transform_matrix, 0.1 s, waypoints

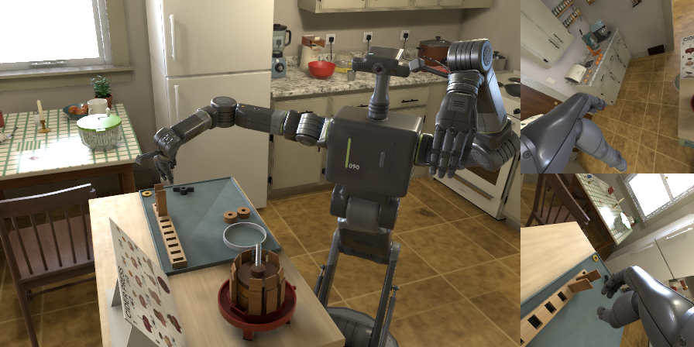R 276 -663 213, -22 14 -97, -54 -84 0, 22, tips 15 28 124, 23 65 125, 7 65 125, -10 41 66, -22 39 60. L 530 214 590, 0 0 -100, -100 0 0, 96, tips 15 12 123, 21 -106 124, 4 -106 125, -13 -107 122, -28 -104 102. Base. Camera 1484 210 999, -82 -35 -46, -40 91 3
right matrix: 0.815 -0.538 -0.215 0.276 -0.520 -0.843 0.135 -0.663 -0.254 0.002 -0.967 0.213; gripper: 0.022; thumb: 0.015 0.028 0.124; index: 0.023 0.065 0.125; middle: 0.007 0.065 0.125; ring: -0.010 0.041 0.066; little: -0.022 0.039 0.060
left matrix: 0.002 -1.000 -0.002 0.530 -1.000 -0.002 -0.002 0.214 0.002 0.002 -1.000 0.590; gripper: 0.096; thumb: 0.015 0.012 0.123; index: 0.021 -0.106 0.124; middle: 0.004 -0.106 0.125; ring: -0.013 -0.107 0.122; little: -0.028 -0.104 0.102
base: 0.000 0.000 0.000

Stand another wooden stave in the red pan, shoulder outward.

right matrix: 0.740 -0.643 -0.196 0.246 -0.622 -0.766 0.163 -0.715 -0.255 0.001 -0.967 0.210; index: 0.023 0.064 0.125; little: -0.021 0.039 0.059
left matrix: 0.001 -1.000 -0.002 0.531 -1.000 -0.001 -0.001 0.213 0.001 0.002 -1.000 0.590
